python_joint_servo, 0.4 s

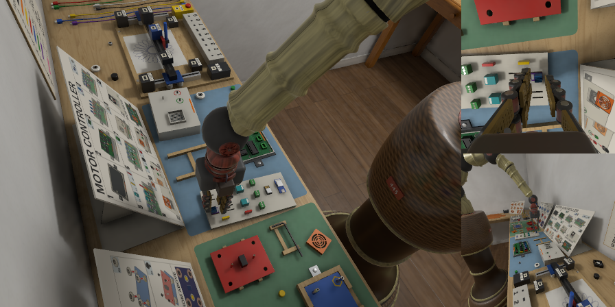R joints 7 39 33 75 0 32 -99, 661 -72 59, 1 0 -100, 100 4 1, 22. Torso joints 378. Base. Camera 788 252 755, -24 -54 -81, -96 28 10
arm.servo_j([0.116, 0.679, 0.573, 1.312, 0.003, 0.566, -1.731])
arm.gripper.move(0.022)
torso.move(0.378)
base.move(0.000, 0.000, 0.000)

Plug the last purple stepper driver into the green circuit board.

arm.servo_j([0.119, 0.681, 0.575, 1.310, 0.008, 0.562, -1.738])
